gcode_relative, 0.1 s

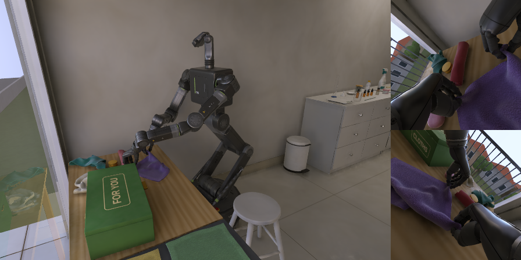R 473 -52 744, 0 0 -100, 99 13 0, 0, tips 16 45 122, 20 61 126, 4 54 124, -12 51 122, -27 53 110. L 615 51 739, 0 1 -100, -46 89 0, 0, tips 18 -42 122, 23 -56 126, 4 -54 124, -13 -51 122, -27 -53 110. Base. Camera 1001 1274 1419, -53 -77 -35, -82 57 -1

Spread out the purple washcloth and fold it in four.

T2 G91 G1 X-1.7 Y1.4 Z4.7
T2 M100 (middle) 0.4 1.1 -0.6
